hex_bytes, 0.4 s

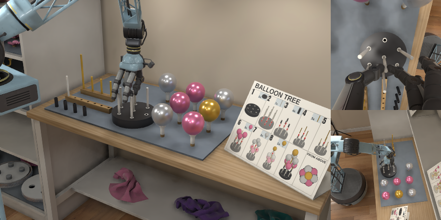R -143 766 1805, -4 100 -8, -53 -9 -84, 3, tips 0 -15 175, 30 95 176, 0 11 177, -30 95 176. Camera 910, 0 43 90, 100 0 0

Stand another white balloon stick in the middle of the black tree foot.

800800800800800800F6C8006FE8758008008008009768D5800800800
